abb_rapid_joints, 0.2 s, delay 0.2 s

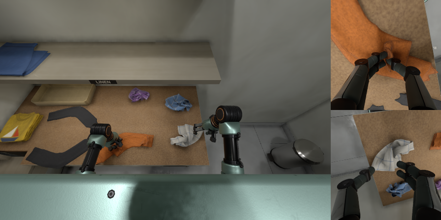R joints -7 1 122 12 -109 -80, 381 -201 972, 9 17 -98, 9 98 18, 49, tips 0 -34 146, 12 32 146, -12 32 146. L joints -12 13 99 13 -87 -28, 350 305 828, 0 0 -100, -86 51 0, 0, tips 0 9 147, 12 -5 148, -12 -6 148. Torso joints 871. Base. Head 0 58. Camera 121 0 1618, 53 0 -85, 0 -100 0
T_ROB_R: MoveAbsJ [-7.0,1.2,121.6,11.8,-109.1,-79.6], vmax, fine, tool0;
T_ROB_R: g_MoveTo 48.7;
T_ROB_R: Set_thumb [0.0,-33.9,145.9];
T_ROB_R: Set_index [11.5,31.8,146.4];
T_ROB_R: Set_middle [-11.5,32.1,146.4];
T_ROB_L: MoveAbsJ [-11.6,13.0,99.0,12.9,-87.3,-28.4], vmax, fine, tool0;
T_ROB_L: g_MoveTo 0.0;
T_ROB_L: Set_thumb [0.0,9.4,147.0];
T_ROB_L: Set_index [11.5,-4.6,148.0];
T_ROB_L: Set_middle [-11.5,-6.4,148.0];
Set_torso [870.7];
Set_base [0.0,0.0,0.0];
Set_head [0.0,58.0];

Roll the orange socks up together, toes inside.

T_ROB_R: Set_thumb [0.0,-33.6,145.9];
T_ROB_R: Set_index [11.5,32.2,146.2];
T_ROB_R: Set_middle [-11.5,32.8,146.1];
T_ROB_L: MoveAbsJ [-13.1,15.3,102.2,15.0,-88.9,-27.2], vmax, fine, tool0;
T_ROB_L: Set_thumb [0.0,-19.7,129.7];
T_ROB_L: Set_index [11.5,17.2,135.7];
T_ROB_L: Set_middle [-11.5,14.4,136.3];
Set_base [0.0,-0.2,0.0];
Set_head [0.0,57.9];
